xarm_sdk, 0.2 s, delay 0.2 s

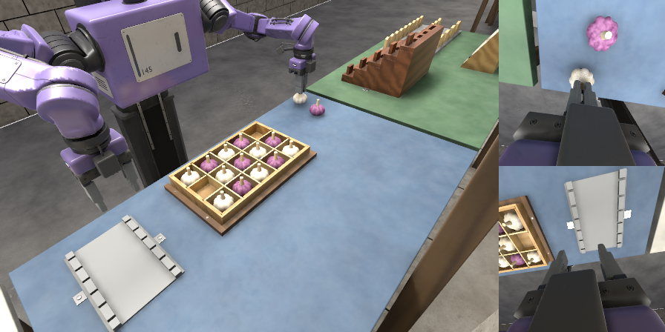R 452 -340 173, 0 0 -100, 1 -100 0, 60. L 340 413 63, 0 0 -100, 2 -100 0, 8. Base. Camera 933 -426 582, -55 51 -66, 71 70 -5
right.set_servo_cartesian([452.4, -339.5, 172.7, 179.9, -0.1, 0.8])
right.set_gripper_position(544)
left.set_servo_cartesian([340.0, 412.8, 63.3, 179.9, 0.1, 1.0])
left.set_gripper_position(75)
base.move(0.0, 0.0, 0.0)

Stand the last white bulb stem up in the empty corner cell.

right.set_servo_cartesian([452.1, -339.9, 172.7, 179.9, -0.2, 0.9])
left.set_servo_cartesian([348.0, 355.4, 115.3, 180.0, 0.1, 1.0])
left.set_gripper_position(50)
